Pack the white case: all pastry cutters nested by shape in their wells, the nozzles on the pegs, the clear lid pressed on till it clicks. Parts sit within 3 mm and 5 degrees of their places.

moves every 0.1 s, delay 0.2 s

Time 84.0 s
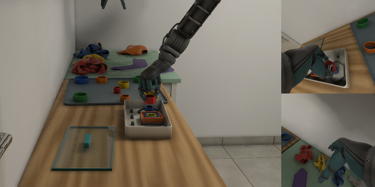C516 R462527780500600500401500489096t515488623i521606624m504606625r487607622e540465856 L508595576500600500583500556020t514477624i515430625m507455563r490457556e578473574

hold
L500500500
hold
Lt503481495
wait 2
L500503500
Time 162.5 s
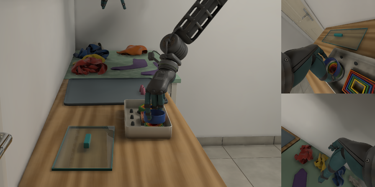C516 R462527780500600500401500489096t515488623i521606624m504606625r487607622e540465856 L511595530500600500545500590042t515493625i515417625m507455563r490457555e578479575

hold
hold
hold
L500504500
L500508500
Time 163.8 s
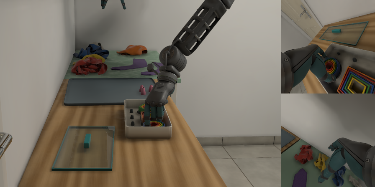C516 R462527780500600500401500489096t515488623i521606624m504606625r487607622e540465856 L511605530500600500544500590042t515494625i515417625m507455563r490457555e577490578

hold
hold
L500500500
hold
hold
hold
L500500500
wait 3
Li502517498
Lt500491500i500508500
L500501500t500501500i499500500
Lt500503500i500498500
L500500500t500504500i500496500
hold
L500497500
L500486500t500498500i500496500m500501504r500501503
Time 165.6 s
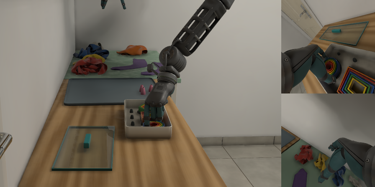C516 R462527780500600500401500489096t515488623i521606624m504606625r487607622e540465856 L511605530500600500544500590048t515498625i515413625m507455563r490457555e577490578

L501475503i500497500m500500506r500501505
L500470518500502500500t500498500m500500506r500501506
L500474537501503500500m500500506r500501506
L498485552501504500500m500501505r500501505
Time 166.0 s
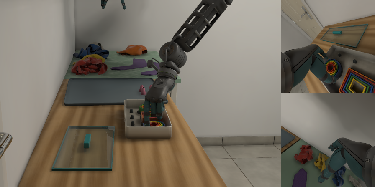C516 R462527780500600500401500489096t515488623i521606624m504606625r487607622e540465856 L511599531500600500544500590049t515497625i515410625m507456568r490458559e578481576

L498494558500504500500r500501504
L498500561500504500500m500500502
L498500560501504500500
L497501560501503499500
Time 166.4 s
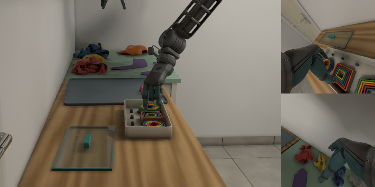C516 R462527780500600500401500489096t515488623i521606624m504606625r487607622e540465856 L510593552500600499549501587048t515497625i515410625m507457573r490460565e579474574

L497500560500504499500
L497500561500504500500
L498500560501504500500
L498501560501504500500
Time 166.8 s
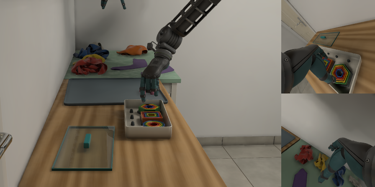C516 R462527780500600500401500489096t515488623i521606624m504606625r487607622e540465856 L508593573500600500553500585049t515497625i515410625m507456574r490460566e580478575

L497500560500504500500e499529510
L497500561500504500500e498532512
L496499560500504500500e498535515
L498500560500504500500e498537518
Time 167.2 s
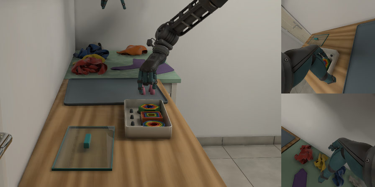C516 R462527780500600500401500489096t515488623i521606624m504606625r487607622e540465856 L506593600500600500558500581049t515497625i515410625m507456574r490460566e580491579

L498501560500504500500e497538521
L497503560501504501500e495539525
L497506557501504500500e494538528
L498512543500503500500e495531525
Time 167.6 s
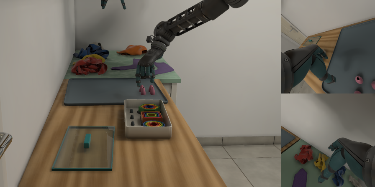C516 R462527780500600500401500489096t515488623i521606624m504606625r487607622e540466856 L504593625500600500563500578049t515497625i515410625m507456574r490460566e578507588

L499517526500502500500
L500514510
L500506502500501500500
hold
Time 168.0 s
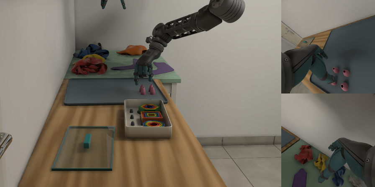C516 R462527780500600500401500489096t515488623i521606624m504606625r487607622e540465856 L503598640500600500566500576049t515497625i515410625m507456574r490460566e577516596

hold
L500504499t500497500i500504500
L500508498
L500508498t500497500i500505500
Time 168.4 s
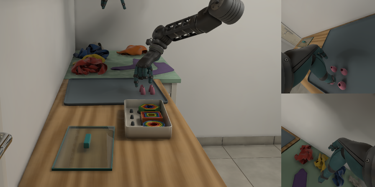C516 R462527780500600500401500489096t515488623i521606624m504606625r487607622e540465856 L503599640500600500566500575049t515497625i515410625m507456574r490460566e576516596

Lt500497500i500505500
L500501500t500497500i500505500
L500502500t500497500i500505500
L500507500t500497500i500505500
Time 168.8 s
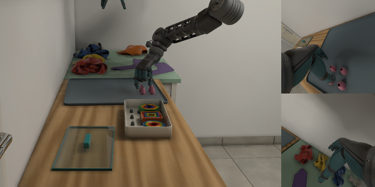C516 R462527780500600500401500489096t515488623i521606624m504606625r487607622e540465856 L503602640500600500566500575043t515493625i515415625m507456574r490460566e577517596

L500512500t500497500i500505500
L500512500t500497500i500505500
L500508500t500497500i500505500
Lt500496500i500505500
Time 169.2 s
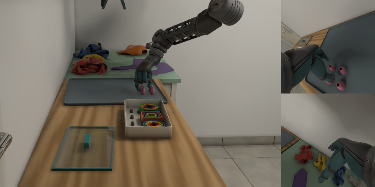C516 R462527780500600500401500489096t515488623i521606624m504606625r487607622e540465856 L503605640500600500566500575035t515489625i515422626m507456574r490460566e577518598

L500501500t500496500i500505500
Lt500496500i500505500
Lt500495500i500506500
Lt500495500i500506500
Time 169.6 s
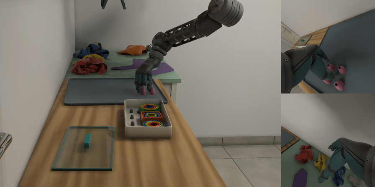C516 R462527780500600500401500489096t515488623i521606624m504606625r487607622e540465856 L503606640500600500566500575028t515485625i515428626m507456574r490460566e577519598

Lt500495500i500506500
Lt500495500i500506500
Lt500495500i500506500
Lt500494500i501506500
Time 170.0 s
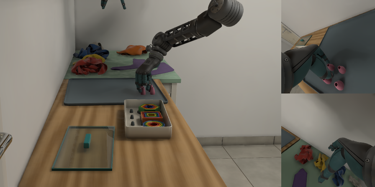C516 R462527780500600500401500489096t515488623i521606624m504606625r487607622e540465856 L503606640500600500566500575020t515480625i515434626m507456574r490460566e577519598

Lt500494500i501506500
Lt500494500i501506500
Lt500494500i501506500
Lt500498499i500503499
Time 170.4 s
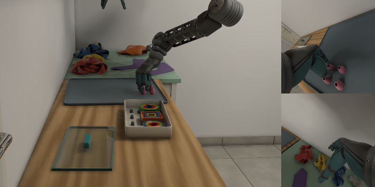C516 R462527780500600500401500489096t515488623i521606624m504606625r487607622e540465856 L503606640500600500566500575009t515473625i516442626m507456574r490460566e577519598

Lt500494498i500506497m500500499r500500499
Lt501492498i501508497m500500497r500500497
hold
Lt500491498m500500497r500500497
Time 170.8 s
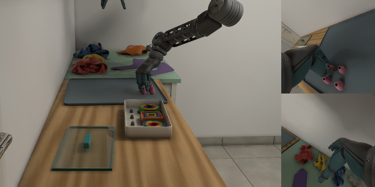C516 R462527780500600500401500489096t515488623i521606624m504606625r487607622e540465856 L503606640500600500566500575007t515472625i516444626m507456574r490460566e577519598

Lm500500497r500500497
Lm500500497
Lt501492498m500500497r500500497
hold
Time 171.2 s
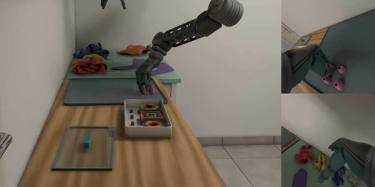C516 R462527780500600500401500489096t515488623i521606624m504606625r487607622e540465856 L503606640500600500566500575006t515471624i516444626m507456569r490460561e577519598

L500498500m500500497r500499498
L500489500
L500478498500499500500
L497469488500496500500i501508497r500499499
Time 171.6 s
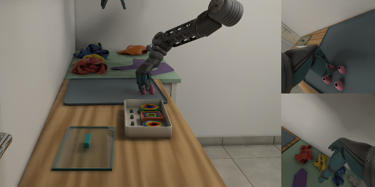C516 R462527780500600500401500489096t515488623i521606624m504606625r487607622e540465856 L503606640500600500566500575006t515471624i516444626m507456566r490459559e577518598

L495468476500493500500e498480481
L492478462500490500500e498477480
L490490452500488500500e499479483
L489498448500488500500e500481486
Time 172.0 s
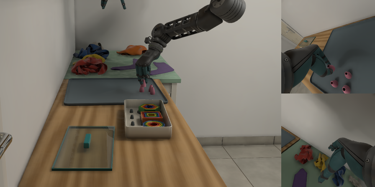C516 R462527780500600500401500489096t515488623i521606624m504606625r487607622e540465856 L502595635500600500562500578006t515471624i516444626m507456565r490458558e577513593

L489500447500488500500e499482487
L489500447499488500500
L488500447499488500500
L489500447500488500500
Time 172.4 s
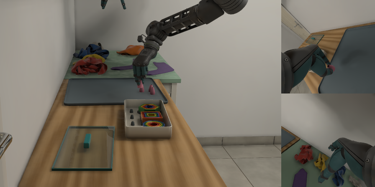C516 R462527780500600500401500489096t515488623i521606624m504606625r487607622e540465856 L499593615500600500548500587006t515471624i516444626m507456565r490458557e577505587

L489501447500488500500
L489502447500488500500
L489503450499489500500
L491506462499491500500
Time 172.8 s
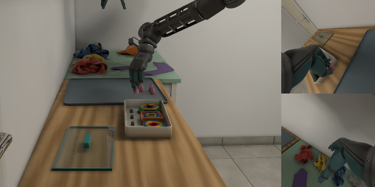C516 R462527780500600500401500489096t515488623i521606624m504606625r487607622e540465856 L495593590500600500531500595006t515471624i516444626m507456565r490458557e576500583

L495509476500494500500e494504502
L498508491500497500500e495502502
Le498500501
L500500500
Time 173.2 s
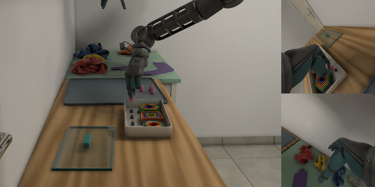C516 R462527780500600500401500489096t515488623i521606624m504606625r487607622e540466856 L492595577500600500520500598006t515471624i516444626m507456565r490458557e574501584

hold
hold
hold
L500503498
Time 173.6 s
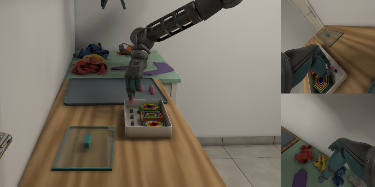C516 R462527780500600500401500489096t515488623i521606624m504606625r487607622e540465856 L492596576500600500520500598006t515471624i516444626m507456565r490458557e574501584

L501507497
L501514498
L501520500
L500520500
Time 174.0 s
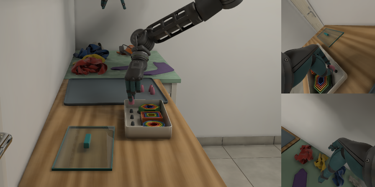C516 R462527780500600500401500489096t515488623i521606624m504606625r487607622e540465856 L492598575500600500520500598006t515471624i516444626m507456565r490458557e574502585

L500515500
L499509500
L500506500
hold
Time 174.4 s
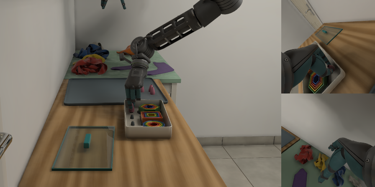C516 R462527780500600500401500489096t515488623i521606624m504606625r487607622e540465856 L492605575500600500520500598006t515471624i516444626m507456565r490458557e573506588

hold
Lt502492498m500499499
hold
Lt502494499i501505499
Lt500498500i500502500m500501500
Lt500501500i500499500m500501501
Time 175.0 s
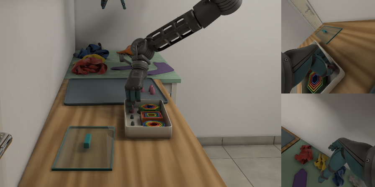C516 R462527780500600500401500489096t515488623i521606624m504606625r487607622e540465856 L492606575500600500520500598007t515471624i516445626m507455564r490458557e573507588

L500500500t500503500i500497500
L500499500t500505499i500495499
Lt500513500i499481499m500501503r500501504
L500497500t500509500i499484500m500501505r500501505
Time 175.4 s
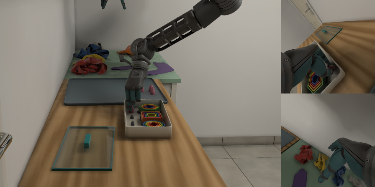C516 R462527780500600500401500489096t515488623i521606624m504606625r487607622e540465856 L492606575500600500520500598011t515474624i516442626m507456565r490458557e573507588

L500487500t500502500m500500504r500501506
L501477502m499500506r500501505
L505471514500504500500
L511473531501509500500
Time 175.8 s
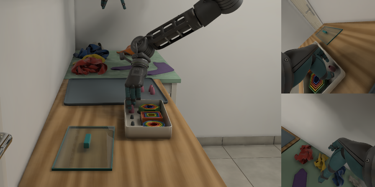C516 R462527780500600500401500489096t515488623i521606624m504606625r487607622e540465856 L492602576500600500520500598025t515482624i515426626m507457570r490459563e573506587

L517482545501511500500i500501500
L519493551500511499500e506495497
L519499555500511499500
L519500555500511500500
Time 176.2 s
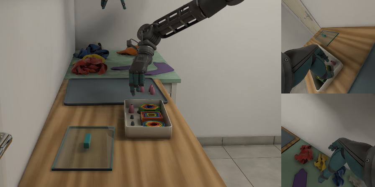C516 R462527779500600500401500489096t515488623i521606624m504606625r487607622e540465856 L497593589499600500531500595023t515480624i515426626m506457574r490460565e577498583

L520500555501511500500
L520501554501512500500
L519500554501512500500
L519501554500511500500
